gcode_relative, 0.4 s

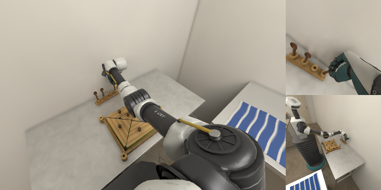R 703 -314 970, 1 0 -100, 100 7 1, 0, tips 15 38 124, 24 53 125, 6 54 125, -9 41 61, -21 40 55. Base. Head -40 46. Camera 57 -56 1530, 53 -44 -72, -64 -77 0

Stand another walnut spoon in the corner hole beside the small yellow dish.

G91 G1 X-0.7 Y-0.2 Z27.1 A0.0 B0.0 C0.0 S0.2
M100 (ring) -0.4 0.0 -2.7
M100 (little) -0.5 -0.2 -1.4
